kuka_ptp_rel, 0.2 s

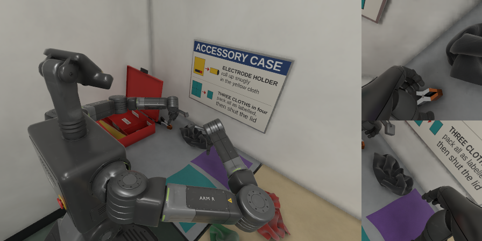R joints 80 50 -73 109 58 -66 40, 536 -167 971, 9 3 -100, 93 34 10, 96, tips 15 -12 123, 21 104 125, 4 107 125, -12 107 122, -27 101 104. L joints 79 23 -79 67 38 -88 54, 638 217 883, -16 31 -94, -95 -31 6, 54, tips 15 -12 124, 21 -81 125, 4 -81 125, -13 -82 122, -28 -84 110. Torso joints 273. Base. Camera -92 -482 1559, 64 54 -55, 67 -74 5

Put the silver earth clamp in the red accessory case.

L: PTP_REL {A1 -0.41, A2 -0.19, A3 0.05, A4 -2.72, A5 -0.24, A6 2.25, A7 -1.35}
L: GRIP(54.9)
